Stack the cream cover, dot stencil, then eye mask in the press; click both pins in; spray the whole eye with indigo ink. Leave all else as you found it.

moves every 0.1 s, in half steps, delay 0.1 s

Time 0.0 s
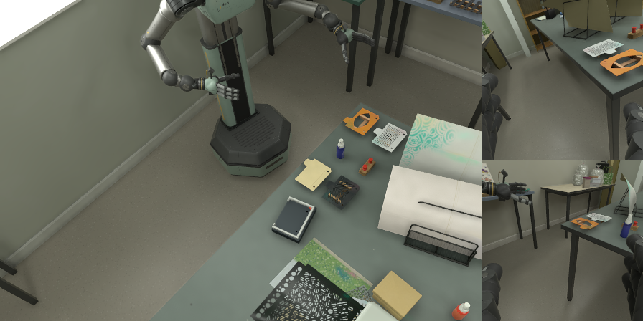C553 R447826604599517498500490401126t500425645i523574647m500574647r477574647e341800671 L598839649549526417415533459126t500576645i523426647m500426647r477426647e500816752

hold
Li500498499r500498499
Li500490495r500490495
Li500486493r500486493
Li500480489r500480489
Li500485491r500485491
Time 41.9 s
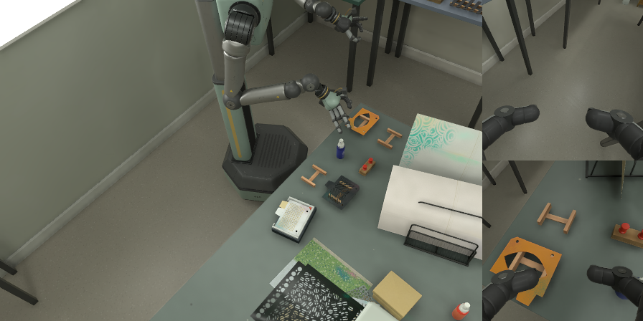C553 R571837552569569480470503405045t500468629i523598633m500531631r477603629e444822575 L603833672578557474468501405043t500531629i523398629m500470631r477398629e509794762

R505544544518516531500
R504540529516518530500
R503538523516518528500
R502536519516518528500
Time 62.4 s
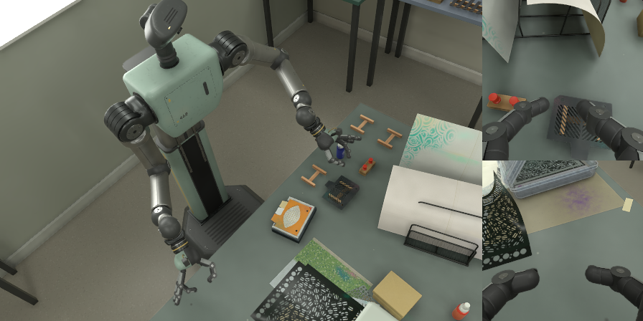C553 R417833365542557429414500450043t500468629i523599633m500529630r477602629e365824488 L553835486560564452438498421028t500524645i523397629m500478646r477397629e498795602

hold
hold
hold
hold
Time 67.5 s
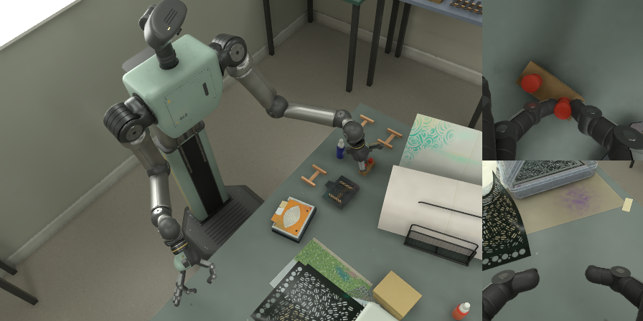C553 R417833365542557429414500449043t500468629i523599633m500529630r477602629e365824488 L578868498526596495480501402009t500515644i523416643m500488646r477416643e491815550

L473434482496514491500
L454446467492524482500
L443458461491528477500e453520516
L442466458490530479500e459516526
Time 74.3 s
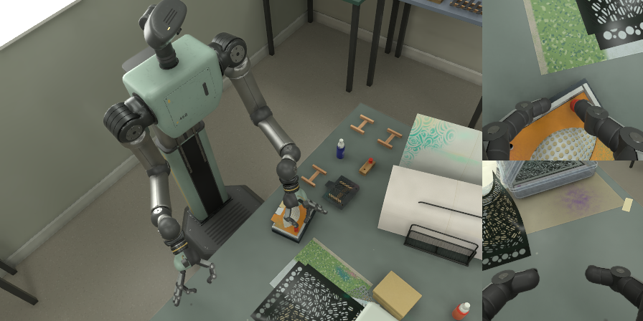C553 R417833365542557429414500450043t500468629i523599633m500529630r477602629e365824488 L503859433515586450409492459024t500522645i523400631m500480646r477398630e474821545

L500518500
L500522502
L499528504
L501532504
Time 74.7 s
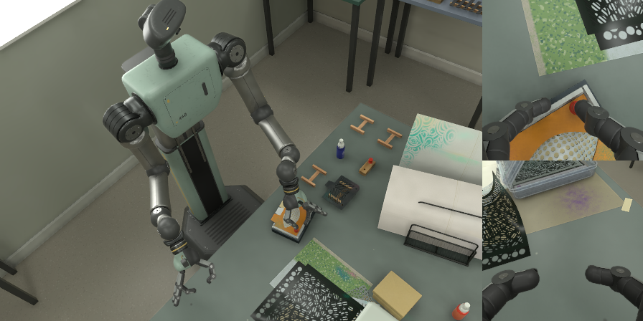C553 R416833365542557429414500450043t500468629i523599633m500529630r477602629e365824488 L503861432514585449409491459024t500522644i523400631m500480646r477398629e475821547

hold
L503530507t500501502
hold
Lt500501503
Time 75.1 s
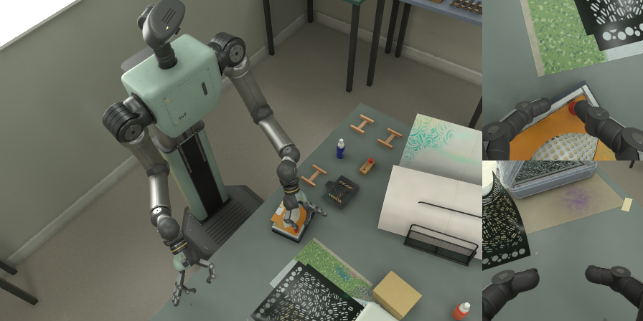C553 R416833365542557429414500449043t500468629i523599633m500529630r477602629e365824488 L503861432514584448409490459024t500522643i523400631m500480646r477398629e475821547

L501524504t500503503m500498500
L499492504
L504460509505500497500t500504503
L529440527491496486500t500502501e515498534
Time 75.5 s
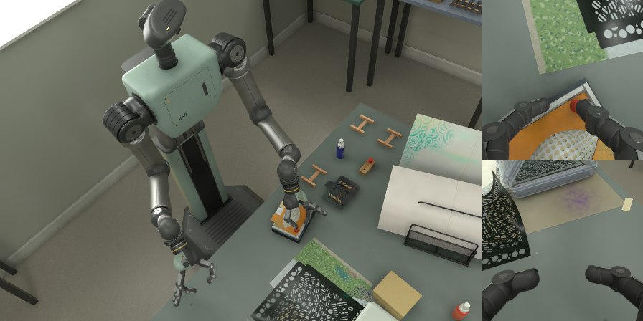C553 R417833365542557429414500449043t500468629i523599633m500529630r477602629e365824488 L503860433514585449409490459028t500524646i523400631m500479646r477398629e474822546

L553444559480492477500t500500499e552488598
L569458579478490477500e559478622
L575470580482488482500e545472612
L577482576487486487500t500499499e529474592
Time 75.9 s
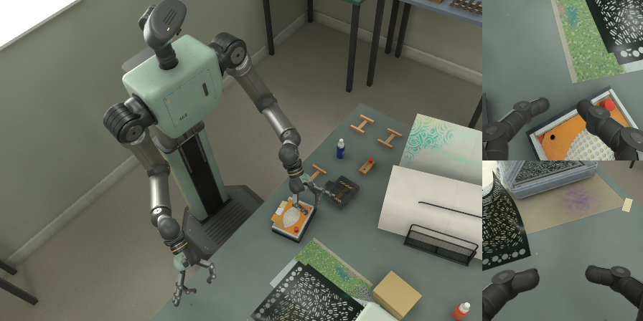C553 R417833365542557429414500449043t500468629i523599633m500529630r477602629e365824488 L516849445528575441411497454029t500524646i523400631m500478646r477398629e480820562

L578488574493484492500e516478569
L578492574499482496500e507484551
L577492576502480500500e504486538
L575494578503480503500
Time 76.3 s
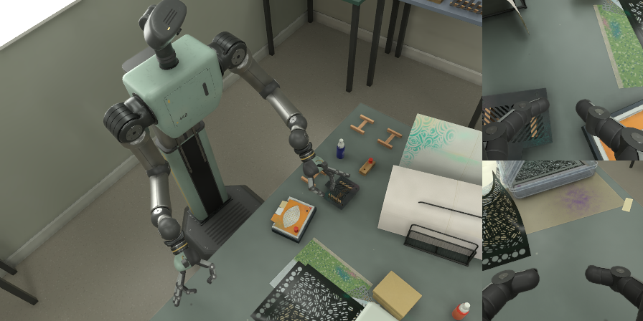C553 R417833365542557429414500449043t500468629i523599633m500529630r477602629e365824488 L533847461539571442418500443028t500523645i523400631m500478646r477398629e484815578

L577496576505480503500
L577500576509480506500
L578500574510482508500e520494494
L578504574512484511500e518502475
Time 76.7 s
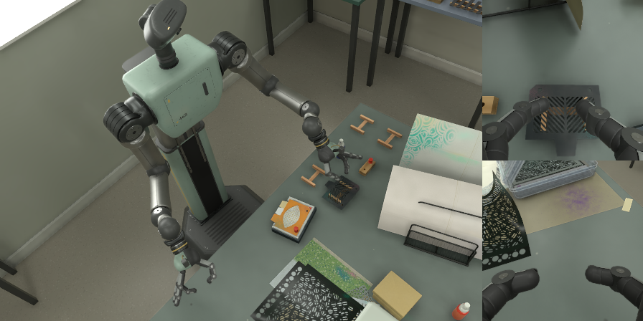C553 R417833365542557429414500449043t500468629i523599633m500529630r477602629e365824488 L551847478545575452427500432028t500523645i523400631m500478646r477398629e485813582

L577508576514486511500e512510454
L576514574517490516500e522510429
L573518569520494521500e552492430
L566524562523500526500
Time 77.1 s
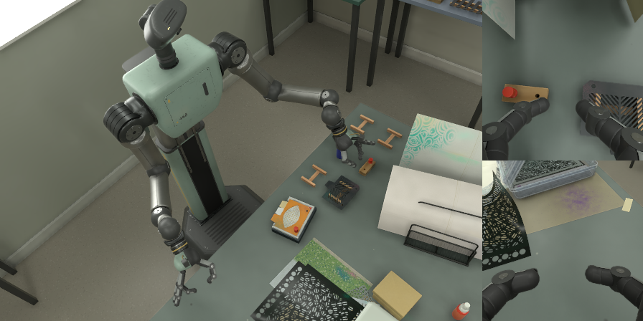C553 R417833365542557429414500449043t500468629i523599633m500529630r477602629e365824488 L571850497538586466433500425028t500523645i523400631m500478646r477398629e492814570

L560528554525506526500
L551524546523508526500e601428487
L538520539520506521500e590422508
L520508529512502511500e552450507
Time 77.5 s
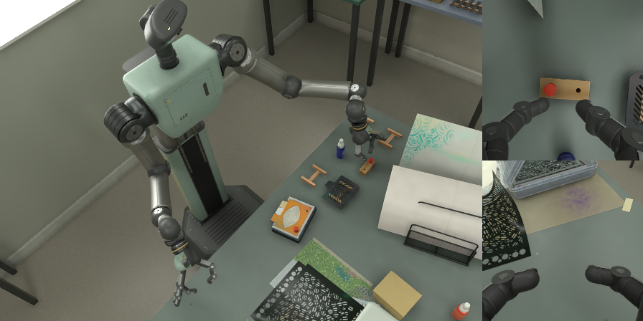C553 R417833365542557429414500449043t500468629i523599633m500529630r477602629e365824488 L582856506522595479430500429028t500523645i523400631m500478646r477398629e508804565

L504500511
hold
hold
hold
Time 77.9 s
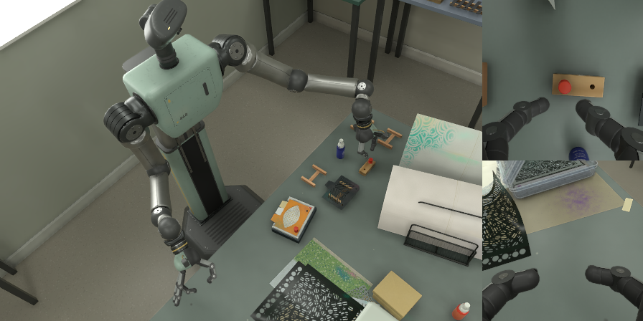C553 R417833365542557429414500449043t500468629i523599633m500529630r477602629e365823488 L584857508519597482430500429028t500523645i523400631m500478646r477398629e514798567

hold
hold
L496498499
hold
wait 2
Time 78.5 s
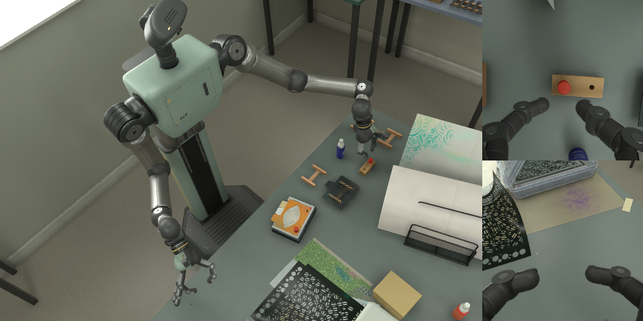C553 R417833365542557429414500449043t500468629i523599633m500529630r477602629e365823488 L584857508519597482430500429028t500523645i523400631m500478646r477398629e514798567

L503518495500498500500
L510538490
L510540490
L508532492
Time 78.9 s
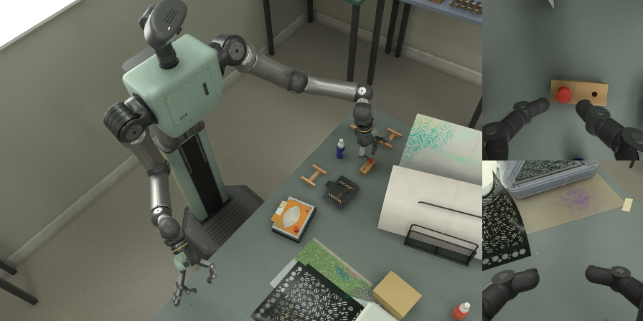C553 R417833365542557429414500449043t500468629i523599633m500529630r477602629e365824488 L585863507518597482430500428028t500523645i523400631m500478646r477398629e514798566

L503522495
L500512498
L498506500
hold
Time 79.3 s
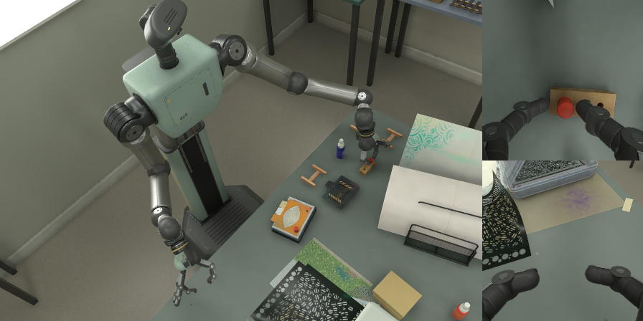C553 R417833365542557429414500449043t500468629i523599633m500529630r477602629e365823488 L587868506519597482430500428028t500523645i523400631m500478646r477398629e514799565

hold
Lt500499500i500498498m500501500
Lt500495500m500505500
Lt500492500m500508500
hold
Lt500496499i500498498m500505499r500501501
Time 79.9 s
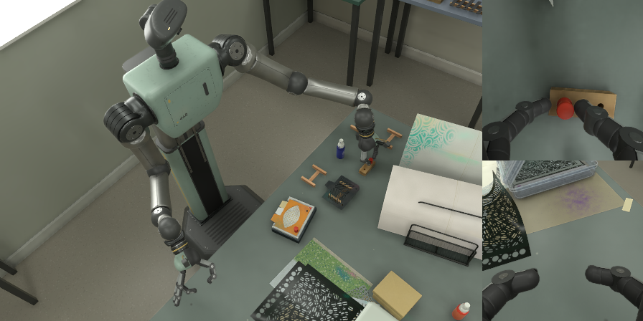C553 R417833365542557429414500449043t500468629i523599633m500529630r477602629e365823488 L587868506519597482430500428018t500519645i523400632m500483646r477398629e514799565

Lt500499500i500497497m500501500r500499500
Lt500497500m500503500
Lt500499500m500502500
Lt500495498i500499499m500508497r500502502
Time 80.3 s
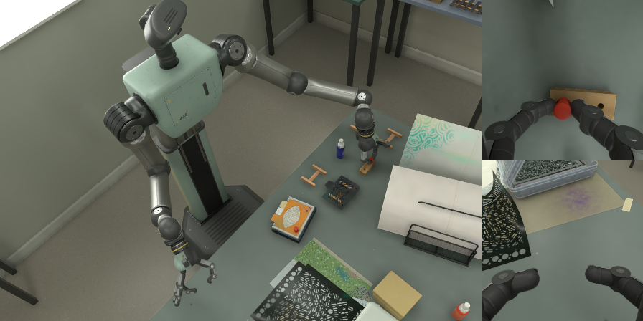C553 R417833365542557429414500449043t500468629i523599633m500529630r477602629e365823488 L587868506519597482430500428013t500517645i523401632m500486646r477397629e514799565

Lt500492497i500502502m500513495r500505504
Lt500491496i500505504m500513494r500508507
Lt500491497i500506505m500512495
Li500506504r500506505
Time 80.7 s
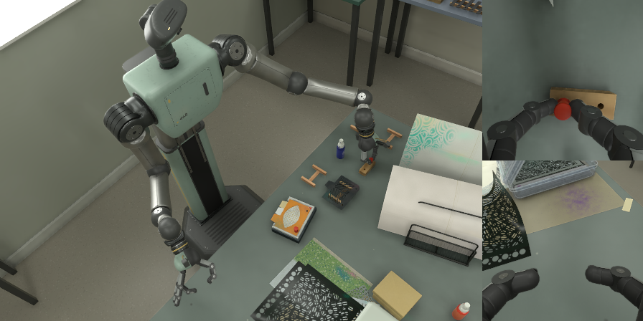C553 R417833365542557429414500449043t500468629i523599633m500529630r477602629e365823488 L587868506519597482430500428009t500515644i523404635m500488645r477403634e514799565

Li500505504r500507505
Lr500505503
L496490499
L494462499
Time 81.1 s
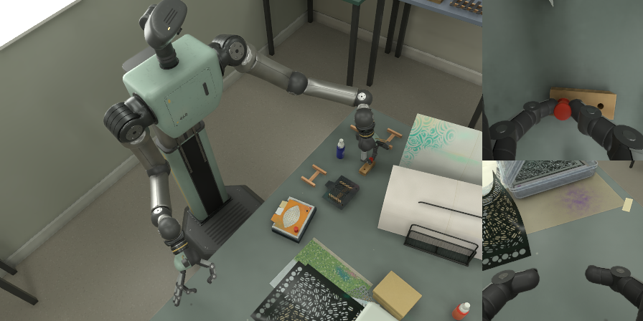C553 R417833365542557429414500449043t500468629i523599633m500529630r477602629e365823488 L587868506519597482430500428009t500514644i523411640m500488645r477411640e514799565

L491434496497498497500
L476434487490494488500
L458450478484490478500i500501501r500496497
L447462472479488473500
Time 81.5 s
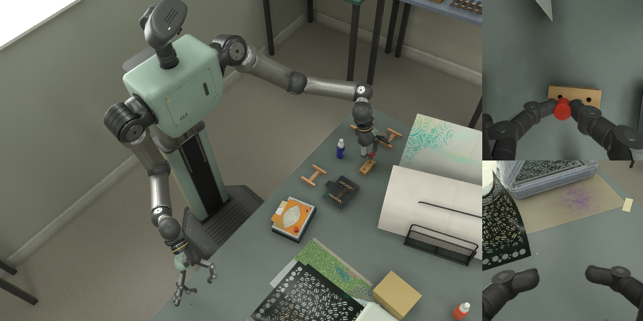C553 R417833365542557429414500449043t500468629i523599633m500529630r477602629e365823488 L585857504523595479432501427009t500514644i523410640m500488645r477415643e512800567

L442468467478490471500e410552548
L430474456477494472500e391560529
L417476447479498475500e392550527
L410480443483504482500e418526535
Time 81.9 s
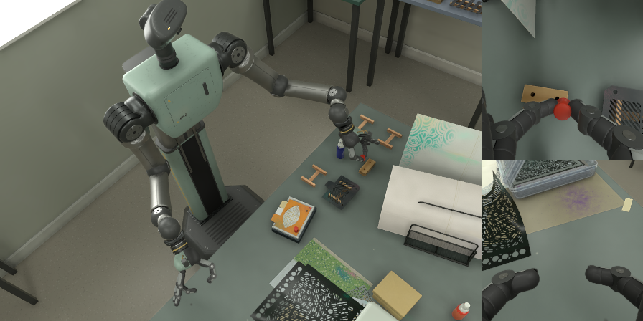C553 R417833365542557429414500450043t500468629i523599633m500529630r477602629e365824488 L570849495545582465438501422009t500514644i523413641m500488645r477416643e487814577

L406486442488510487500e451506536
L409494441493514492500e470502524
L409500441497516497500e481504510
L409500441498516502500e487506495
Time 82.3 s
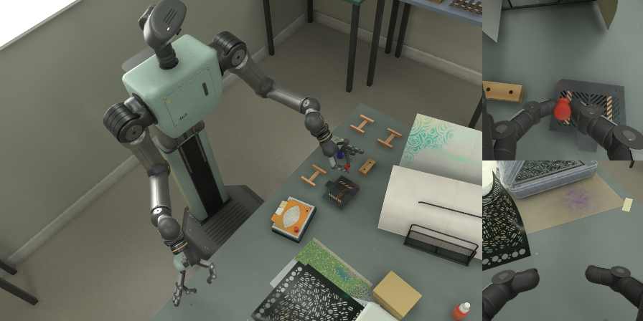C553 R417833365542557429414500450043t500468629i523599633m500529630r477602629e365824488 L552847484549576457433501426009t500514644i523413641m500488645r477416643e480815582

L409502441501516504500e488510481
L407506439507514508500e486516460
L411512441510508510500e479524438
L418516445515500518500e457532407
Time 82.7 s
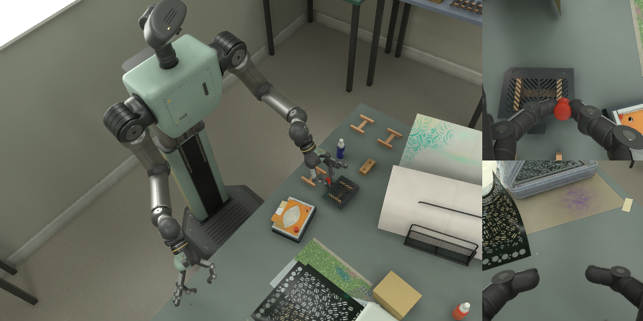C553 R417833365542557429414500450043t500468629i523599633m500529630r477602629e365824488 L530848469540579454425499434009t500514644i523413641m500488645r477416643e476819575

L423522448522494521500e440532382
L437522453525490524500e441522378
L449522464525488524500e453510389
L457520470524486522500e471500408
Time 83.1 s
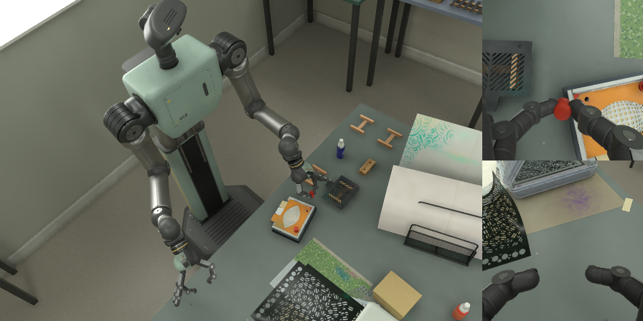C553 R417833365542557429414500450043t500468629i523599633m500529630r477602629e365824488 L516852460530589467428498431009t500514644i523413641m500488645r477416643e466823556

L464520476522488519500e486496425
L478510487514494511500e493494456
Le500498484
L500498502
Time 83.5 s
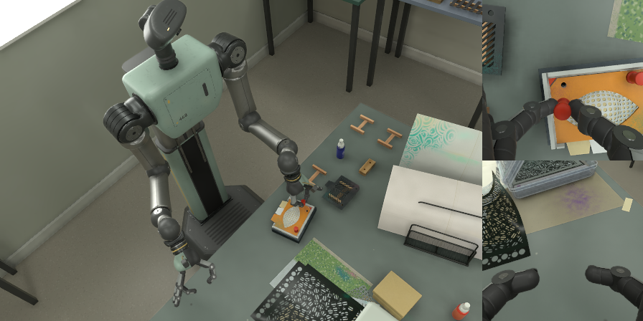C553 R417833365542557429414500449043t500468629i523599633m500529630r477602629e365824488 L508856454519597483433500425009t500514644i523413641m500488645r477416643e461823541

hold
hold
hold
L502500502
L501500504
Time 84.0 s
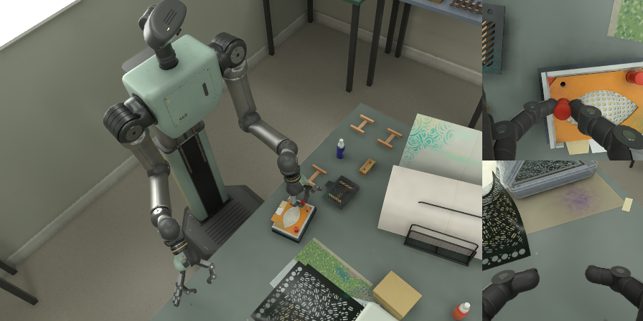C553 R417833365542557429414500449043t500468629i523599633m500529630r477602629e365824488 L508856454519597483433500425009t500514644i523413641m500488645r477416643e461823540

hold
hold
hold
L511504488507500497500
L521508478513498495500
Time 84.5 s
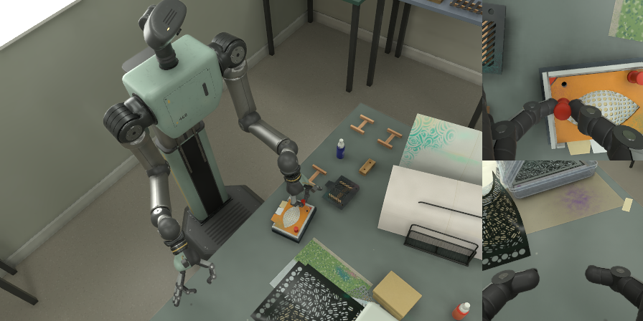C553 R417833365542557429414500449043t500468629i523599633m500529630r477602629e365824488 L508856455519597483433500425009t500514644i523413641m500488645r477416643e461823541

L520514484510498494500
L507518495
L500516502500500500500
L497514503
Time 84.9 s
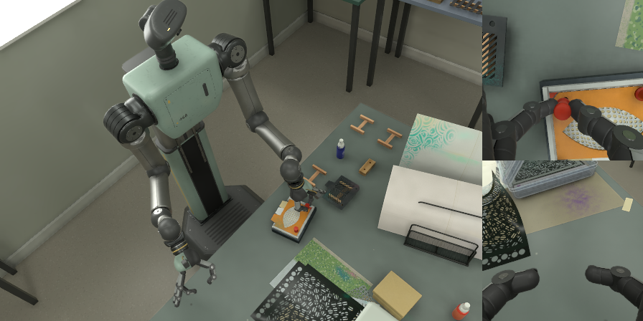C553 R417833364542557429414500449043t500468629i523599633m500529630r477602629e365824488 L511860451523597490434508425009t500514644i523413641m500488645r477416643e470821538

L500514502
L500518502
L500520502
L499524504
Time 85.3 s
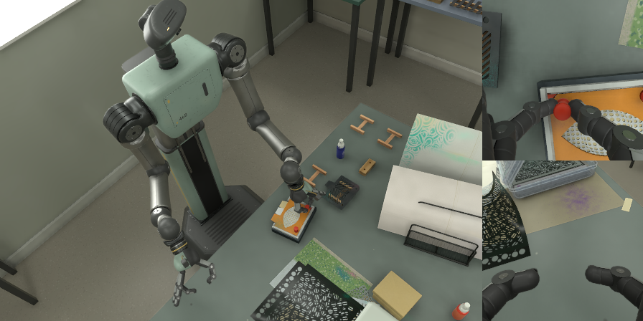C553 R417833365542557429414500450043t500468629i523599633m500529630r477602629e365824488 L511863451523597489434507425008t500514644i523413641m500488645r477416643e471821539

L501518504
hold
hold
L497518505t500488495i500498498m500519492r500494496
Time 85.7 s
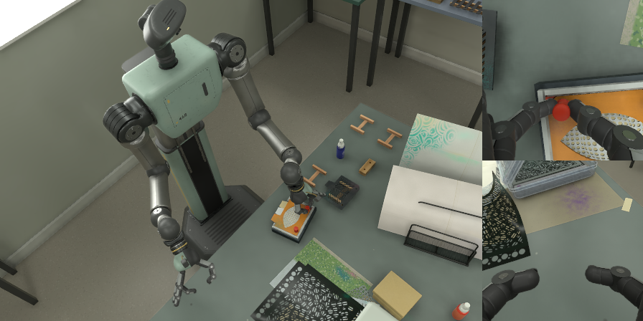C553 R417833365542557429414500450043t500468629i523599633m500529630r477602629e365824488 L511864451523597489434507425008t500513644i523413641m500488645r477416643e472821540

L497526505t500484493m500524489
L496532507m500525488r500495497
L495536511i500497498m500526487
L495534511
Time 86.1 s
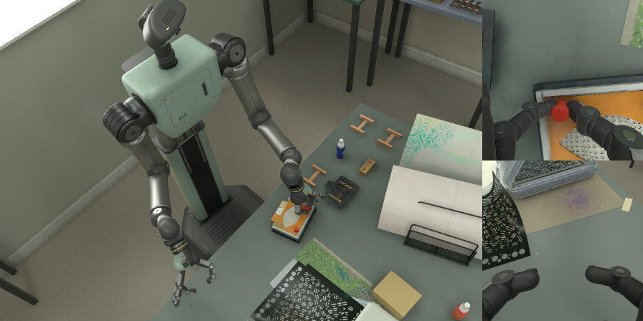C553 R417833365542557429414500449043t500468629i523599633m500529630r477602629e365824488 L511866451523597489434507425007t500512642i523415643m500487645r477415642e473821541

hold
hold
L498512510t500490496i500498498m500521491
L498498508t500497499i500499500m500508498
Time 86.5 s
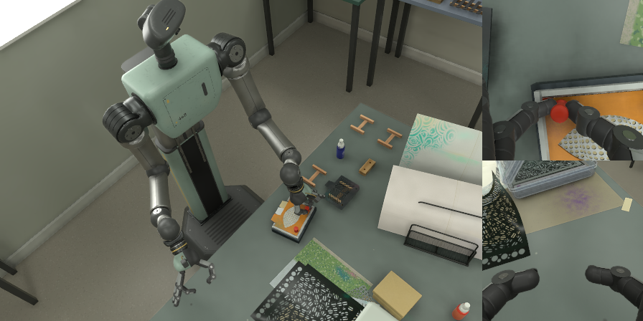C553 R416833365542557429414500449043t500468629i523599633m500529630r477602629e365824488 L511866451523597488434506425007t500511642i523414642m500487645r477411640e473821541

L499494504t500500499i500499500m500499500
Lt500500499i500499499
Lm500499500
L499496504t500499499m500499500
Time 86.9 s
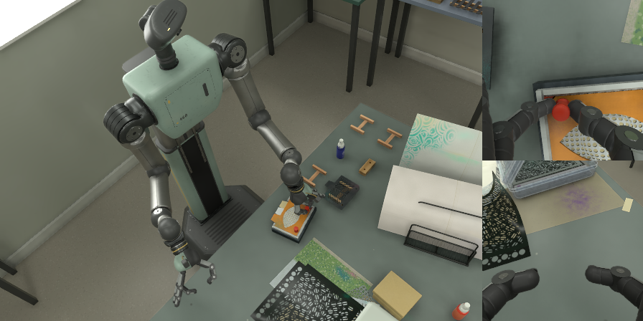C553 R417833365542557429414500449043t500468629i523599633m500529630r477602629e365824488 L511866451522597490434507425012t500514643i523417644m500485646r477411640e472821540

Lt500502500i500495497m500497500r500499499
Lm500496500
Lt500502499m500497500
Lr500497498
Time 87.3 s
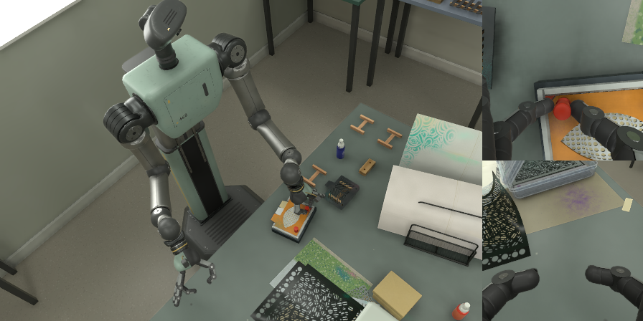C553 R417833365542557429414500449043t500468629i523599633m500529630r477602629e365824488 L511865451522597490434507425017t500517643i523414642m500482646r477414642e472821540

L498494502i500498499
L498478502496500499500t500499500
L500462502491500496500
L501460506479500491500
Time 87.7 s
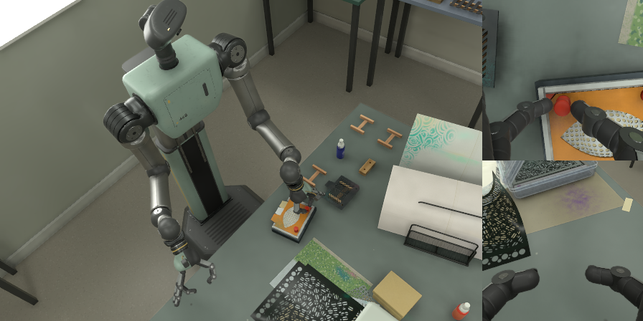C553 R417833365542557429414500449043t500468629i523599633m500529630r477602629e365824488 L511862451523597488434506425018t500517642i523413641m500482646r477412641e471822540

L503470515470500487500t500502501i500494495m500499500r500494496
L512484527464500486500t500504502i500493495r500495497
L521496533466500486500i500492494m500498501r500490492e551482620
L515508524477502491500t500504502i500489492r500494495
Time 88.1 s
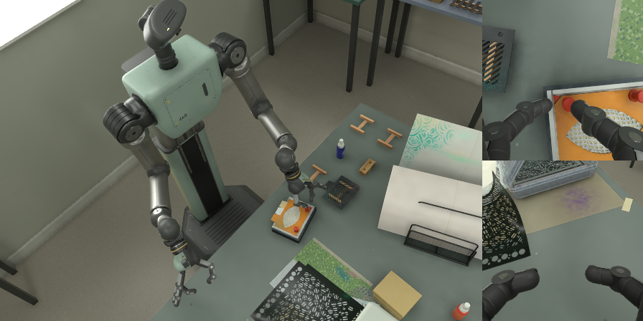C553 R417833365542557429414500449043t500468629i523599633m500529630r477602629e365824488 L513857455532589467434495425020t500518643i523408638m500481646r477408638e475822556

L505514507r500493494
L500516500498500500500i500493494r500493494
L498518498e501500504
L500518500t500501500
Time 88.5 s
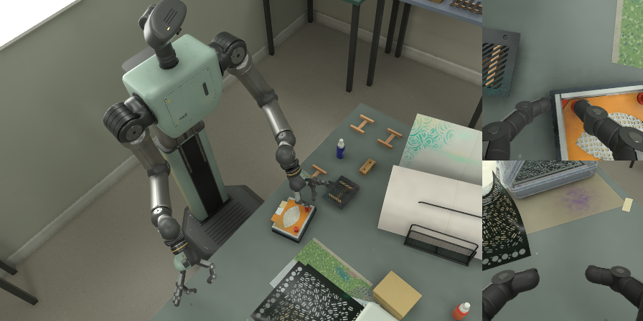C553 R417833365542557429414500450043t500468629i523599633m500529630r477602629e365824488 L515860456534586461434492426024t500521645i523399630m500480647r477400631e481819567

L500520502
L499526504
L499530506t500502501
L501530506
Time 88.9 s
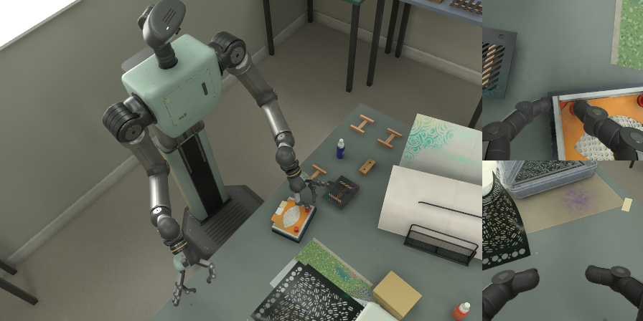C553 R416833365542557429414500450043t500468629i523599633m500529630r477602629e365824488 L514861455534585459434490426023t500520644i523397629m500480647r477398629e481818568

Lt500503502
Lt500504503
hold
L499524506
L499500506507504497500t500505503
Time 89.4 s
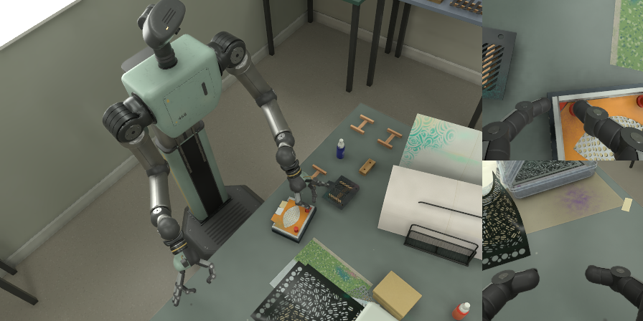C553 R416833365542557429414500449043t500468629i523599633m500529630r477602629e365824488 L515861455533584458434489426023t500521644i523397629m500480647r477398629e481819568

L499472506504510493500t500505503
L500452502497518487500
L497448503491522484500t500499500e530482531
L497468505494516489500t500498499
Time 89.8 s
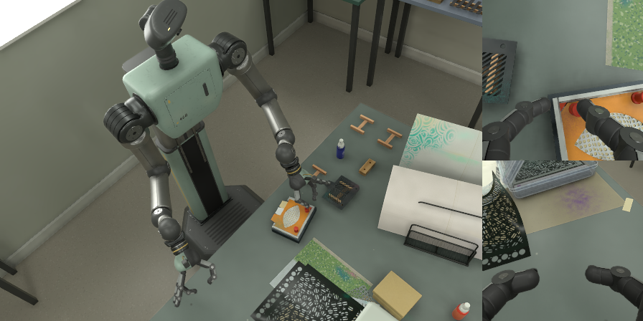C553 R417833364542557429414500449043t500468629i523599633m500529630r477602629e365824488 L515856456534583455428492431027t500525646i523397629m500480647r477398629e481819570

L499488504t500497499
Lt500498499
hold
hold
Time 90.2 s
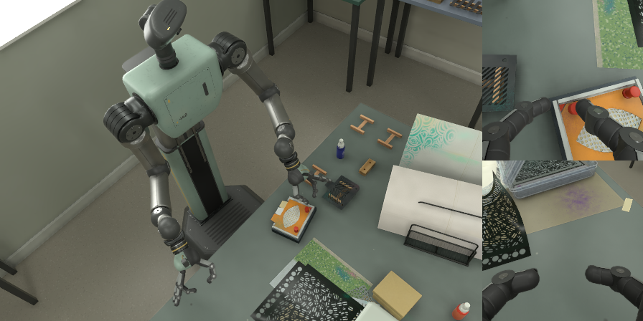C553 R417833365542557429414500450043t500468629i523599633m500529630r477602629e365824488 L515852456535580451423494436026t500523646i523397629m500480647r477398629e484817573

hold
L498498502
hold
L498498502
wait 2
Lm500499500
Lt500508502i500504503m500492502r500504503
Lt500525505i500513510m500478504r500513510
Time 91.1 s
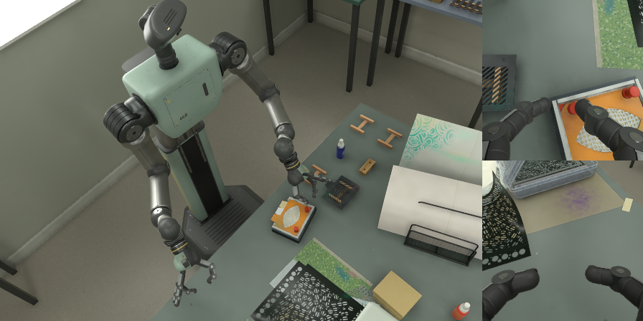C553 R417833365542557429414500449043t500468629i523599633m500529630r477602629e365824488 L514852456535580451423494436025t500522645i523397629m500480647r477398629e484817573

Lt500539504i500522515m500460503r500522515
Lt500544499i500524514m500459499r500524514
Lt500533496i500518509m500470496
Lm500481495r500510504
